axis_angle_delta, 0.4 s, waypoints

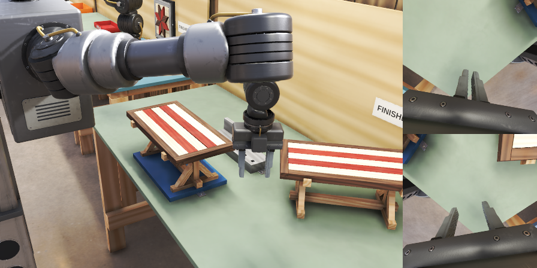R 442 -389 204, 0 0 -100, 87 -50 0, 50. L 439 391 203, 1 0 -100, -87 -50 0, 9. Base. Camera -66 -1016 714, 44 77 -46, 87 -49 1

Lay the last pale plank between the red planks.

done
